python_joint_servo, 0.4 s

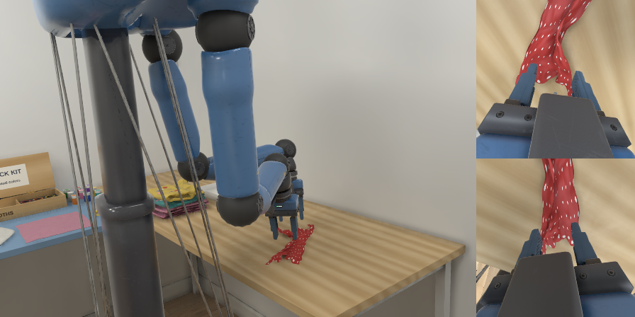R joints -45 -4 103 -2 -89 -3, 346 38 866, 14 10 -98, 73 -68 4, 49. L joints -3 3 94 10 -100 -115, 445 159 865, -5 -17 -98, -87 49 -4, 58. Torso joints 777. Base. Camera -304 -1041 1368, 42 88 -20, 89 -44 -7
right.servo_j([-0.780, -0.077, 1.794, -0.031, -1.546, -0.051])
right.gripper.move(0.049)
left.servo_j([-0.051, 0.057, 1.644, 0.172, -1.744, -2.012])
left.gripper.move(0.058)
torso.move(0.777)
base.move(0.000, 0.000, 0.000)

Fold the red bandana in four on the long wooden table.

right.servo_j([-0.728, -0.038, 1.720, 0.014, -1.476, -0.073])
left.servo_j([-0.106, 0.101, 1.559, 0.194, -1.737, -1.933])
